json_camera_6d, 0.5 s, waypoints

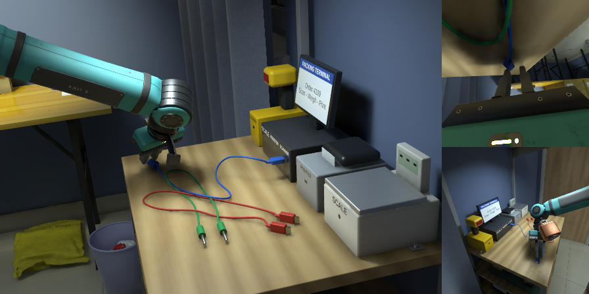R -173 23 1308, -33 51 80, -78 33 -53, 19. Camera 1338, -9 -93 -37
{"arm": {"position": [-0.173, 0.023, 1.308], "rotation": [0.530, 0.797, -0.288, -0.782, 0.329, -0.529], "gripper": 0.019}}

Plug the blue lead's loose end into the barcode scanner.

{"arm": {"position": [-0.165, 0.029, 1.318], "rotation": [0.661, 0.712, -0.237, -0.745, 0.582, -0.328], "gripper": 0.019}}
